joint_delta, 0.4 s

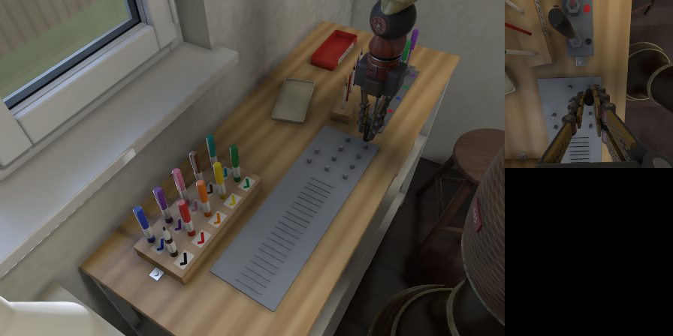R joints 36 27 41 102 1 11 -106, 392 -260 79, 0 0 -100, -94 35 0, 15. Torso joints 350. Camera 463 476 755, 19 -63 -76, -97 -23 -6

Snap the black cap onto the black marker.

R427452472522497558575485
